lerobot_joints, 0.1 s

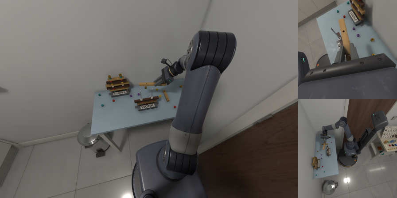R joints 25 36 86 46 75 59, 513 -41 206, 17 69 -71, 97 -23 1, 19. Torso joints 462. Base. Head -14 53. Camera 13 134 720, 59 -15 -79, -25 -97 0
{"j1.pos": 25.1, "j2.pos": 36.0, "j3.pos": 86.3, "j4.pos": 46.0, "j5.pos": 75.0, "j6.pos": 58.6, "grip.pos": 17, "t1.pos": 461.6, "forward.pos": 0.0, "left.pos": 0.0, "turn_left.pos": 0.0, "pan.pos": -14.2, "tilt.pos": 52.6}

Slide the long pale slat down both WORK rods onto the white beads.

{"j1.pos": 21.4, "j2.pos": 34.1, "j3.pos": 86.2, "j4.pos": 44.0, "j5.pos": 79.0, "j6.pos": 57.3, "grip.pos": 0, "t1.pos": 461.6, "forward.pos": 0.1, "left.pos": 0.0, "turn_left.pos": 0.0, "pan.pos": -14.2, "tilt.pos": 52.6}
